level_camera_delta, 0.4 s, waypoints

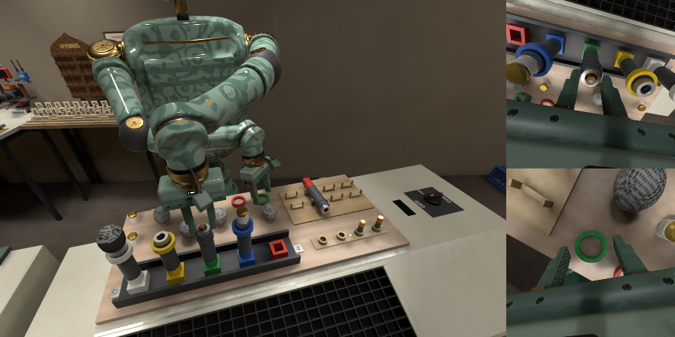R 12 502 559, 17 98 -11, -52 0 -85, 63. L -119 361 316, 0 100 -1, -97 0 -23, 31. Base. Camera 523, -2 58 82, 100 4 0

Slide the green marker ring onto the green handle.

R500511500500500500500 L500500500 B500500500
